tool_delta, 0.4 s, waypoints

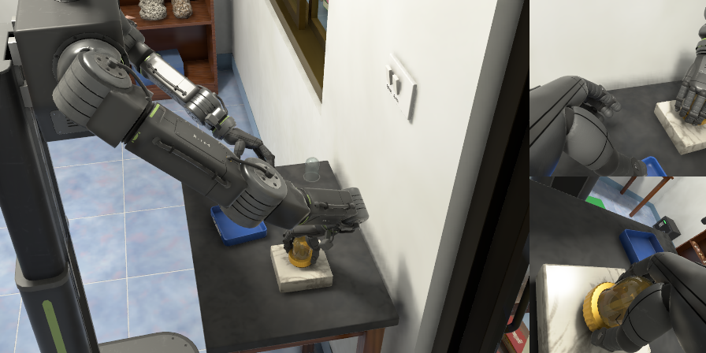R 85 1033 1029, 0 100 0, -84 0 55, 49, tips 14 9 105, 17 71 105, 3 70 105, -11 63 102, -23 65 92. L -24 941 1211, 16 73 -66, -97 0 -24, 62, tips 13 -2 105, 18 -76 105, 3 -77 105, -10 -77 102, -24 -79 90. Base. Camera 1088, 0 62 79, 100 0 0

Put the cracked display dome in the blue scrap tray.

R502500495500501496486t502534491i500479497m501488498r500498500l500500500 L500501500500500502501t500500500i500500500m500500500r500500500 B500499500
